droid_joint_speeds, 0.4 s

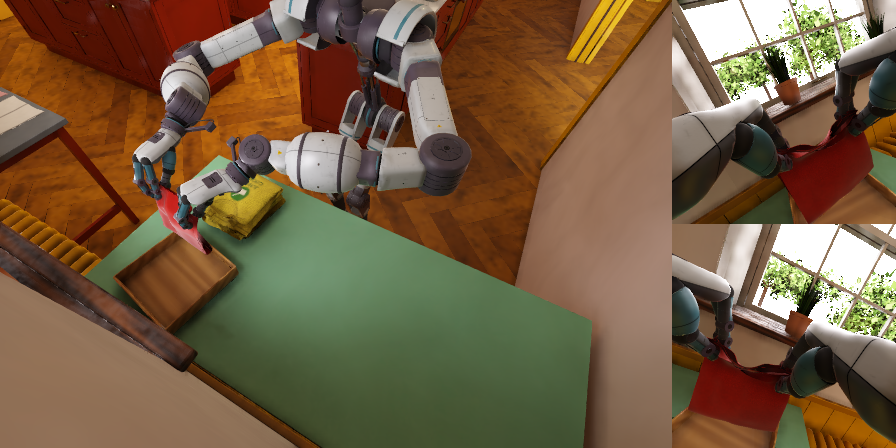R joints 86 40 -63 106 22 -56 66, 863 -60 292, 48 24 -85, 86 7 51, 0, tips 21 46 155, 30 66 156, 6 64 156. L joints 106 45 -90 106 22 -50 86, 864 78 290, 48 -23 -84, -86 5 -50, 0, tips 21 -44 154, 29 -63 155, 6 -64 155. Torso joints 488. Base. Camera 1011 674 974, -46 -35 -82, -64 77 2

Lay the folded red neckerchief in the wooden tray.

[0.06, -0.15, -0.03, -0.38, 0.04, 0.21, -0.11, 1.00, 0.000, 0.000, 0.000, 0.000, 0.000, 0.000, 0.000, 0.000, 0.000, 0.00, -0.15, -0.03, -0.38, 0.04, 0.22, -0.08, 1.00, 0.000, 0.000, 0.000, 0.000, 0.000, 0.000, 0.000, 0.000, 0.000, -0.001, 0.000, 0.000, 0.000]
